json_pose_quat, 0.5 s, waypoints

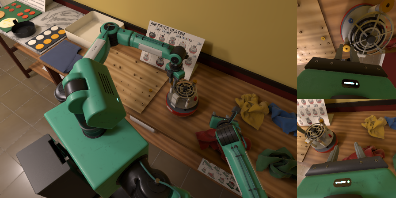R 567 -216 1101, 69 42 -59, 52 -85 0, 52. L 584 112 1047, 0 0 -100, -9 -100 0, 23. Base. Camera -10 -323 1887, 40 43 -81, 74 -67 1
{"right": {"position": [0.567, -0.216, 1.101], "rotation": [0.123, -0.858, -0.241, -0.437], "gripper": 0.052}, "left": {"position": [0.584, 0.112, 1.047], "rotation": [0.002, 0.999, -0.044, 0.000], "gripper": 0.023}, "base": [0.000, 0.000, 0.000]}

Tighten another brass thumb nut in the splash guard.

{"right": {"rotation": [0.122, -0.858, -0.242, -0.436]}, "left": {"position": [0.586, 0.111, 1.046], "rotation": [0.002, 0.821, -0.571, -0.001], "gripper": 0.000}}
